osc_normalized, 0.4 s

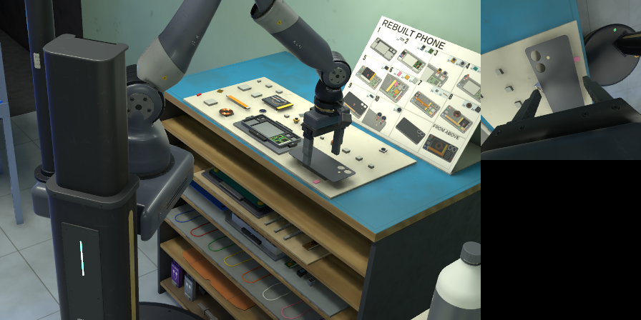R 247 -398 54, 0 0 -100, -81 58 0, 86. Base. Camera -1205 -588 879, 83 23 -51, 29 -95 6

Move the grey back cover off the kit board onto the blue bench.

[0.002, -0.016, -0.070, 0.000, 0.000, 0.000, -0.56, 0.000, 0.000, 0.000]
